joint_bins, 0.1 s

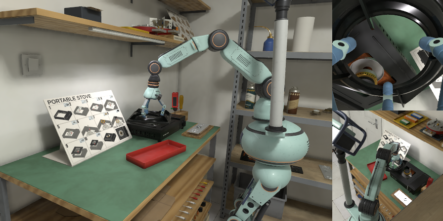R joints -30 43 75 -4 56 6, 538 304 153, 5 2 -100, 90 43 5, 100, tips 0 -58 146, 50 29 148, -50 29 148. Torso joints 314. Base. Camera -98 1317 443, 46 -86 -22, -88 -48 4

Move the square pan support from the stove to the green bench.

128 127 129 128 127 128 255 128 128 128 128 128 128 128 128 128 128 128 130 128
